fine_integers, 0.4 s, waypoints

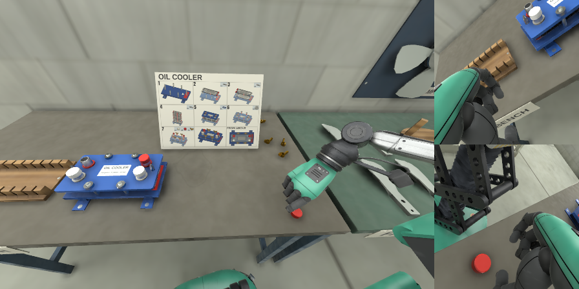R 257 -301 904, 1 1 -100, -30 95 1, 27, tips 16 18 106, 17 76 107, 6 44 74, -10 40 66, -21 39 59. L 300 463 979, 0 0 -100, -99 17 0, 27, tips 16 -18 107, 16 -76 108, 7 -43 74, -10 -40 66, -22 -39 60. Base. Head -15 36. Camera 140 -23 1297, 70 -21 -68, -26 -97 3
25663,-30097,90403,-4746,30973,125,2744,1607,1754,10643,1652,7639,10717,571,4356,7418,-1036,4048,6570,-2145,3910,5933,30018,46299,97917,20232,-24032,61,2718,1570,-1767,10664,1606,-7628,10783,662,-4341,7425,-981,-4005,6581,-2170,-3882,5992,0,0,0,-2635,6291

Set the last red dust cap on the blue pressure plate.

24849,-31657,88504,-4783,31023,36,2767,1624,1754,10681,1650,7643,10712,570,4357,7428,-1029,4071,6502,-2112,3923,5931,30061,46315,97907,20233,-24034,49,2758,1576,-1773,10663,1601,-7615,10778,664,-4349,7358,-983,-4015,6533,-2152,-3874,5990,8,-11,-5,-2630,6291
